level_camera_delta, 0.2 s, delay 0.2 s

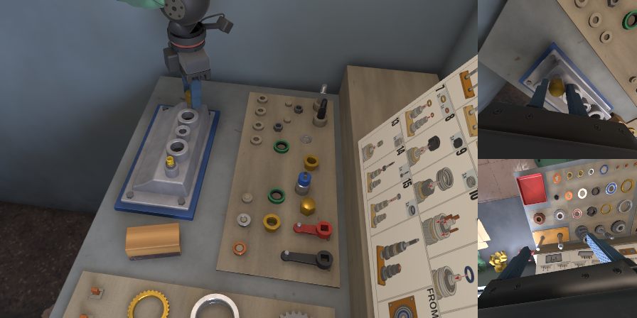R -90 201 -211, 0 100 0, 6 0 100, 110. L -86 504 610, 0 100 0, 41 0 -91, 35. Base. Camera 601, 2 76 65, 100 -2 0

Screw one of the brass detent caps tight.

R500500500 L500500500500400501500 B500500500
